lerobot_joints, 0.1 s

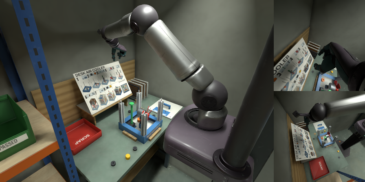R joints -14 47 -37 62 -16 54 96, 717 -182 475, 32 -9 -94, -2 -100 9, 22, tips 15 21 124, 15 73 125, 6 43 74, -10 40 66, -21 39 60. Torso joints 922. Base. Camera -20 521 735, 55 -70 -46, -78 -63 1
{"j1.pos": -13.9, "j2.pos": 47.5, "j3.pos": -37.5, "j4.pos": 61.6, "j5.pos": -15.9, "j6.pos": 54.4, "j7.pos": 95.9, "grip.pos": 22, "thumb_x.pos": 15.5, "thumb_y.pos": 21.5, "thumb_z.pos": 124.0, "index_x.pos": 15.3, "index_y.pos": 72.5, "index_z.pos": 125.5, "middle_x.pos": 6.0, "middle_y.pos": 43.5, "middle_z.pos": 73.9, "ring_x.pos": -9.8, "ring_y.pos": 40.1, "ring_z.pos": 65.8, "little_x.pos": -21.4, "little_y.pos": 39.2, "little_z.pos": 59.8, "t1.pos": 921.7, "forward.pos": 0.0, "left.pos": 0.0, "turn_left.pos": 0.0}

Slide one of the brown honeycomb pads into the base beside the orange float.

{"j1.pos": -13.7, "j2.pos": 47.5, "j3.pos": -37.4, "j4.pos": 61.6, "j5.pos": -15.8, "j6.pos": 54.3, "j7.pos": 95.8, "grip.pos": 22, "thumb_x.pos": 15.4, "thumb_y.pos": 21.0, "thumb_z.pos": 124.0, "index_x.pos": 14.9, "index_y.pos": 72.3, "index_z.pos": 125.6, "middle_x.pos": 5.9, "middle_y.pos": 43.4, "middle_z.pos": 73.9, "ring_x.pos": -9.9, "ring_y.pos": 40.4, "ring_z.pos": 65.5, "little_x.pos": -21.2, "little_y.pos": 39.3, "little_z.pos": 59.9, "t1.pos": 921.7, "forward.pos": 0.0, "left.pos": -5.8, "turn_left.pos": 0.0}
